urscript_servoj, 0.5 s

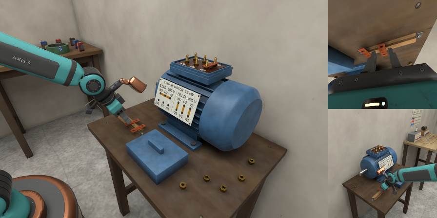R joints -2 -10 134 3 28 -5, 585 23 47, 47 4 -88, -8 100 0, 34. Base. Camera 415 -633 489, 41 75 -52, 88 -48 -1
servoj([-0.0341, -0.1826, 2.3435, 0.0491, 0.4866, -0.0812])
rq_move(176)
set_base([0.000, 0.000, 0.0000])

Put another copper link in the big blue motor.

servoj([-0.0344, -0.1560, 2.3606, 0.0553, 0.4425, -0.0899])
rq_move(255)
set_base([0.000, 0.000, -0.0001])
